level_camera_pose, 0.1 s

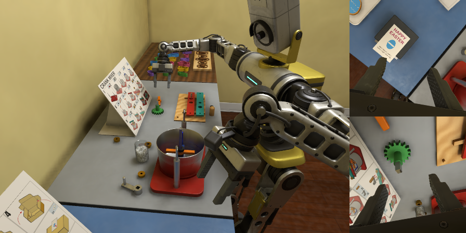R -72 558 1261, -5 89 -45, 99 0 -13, 64. L 78 406 382, -37 92 -7, -39 -8 92, 64. Base. Camera 705, 0 52 86, 100 0 0
R482639565495589455599500487064 L520601346463592493461492592064 B500500500

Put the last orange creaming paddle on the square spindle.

R480647576493589456599500484064
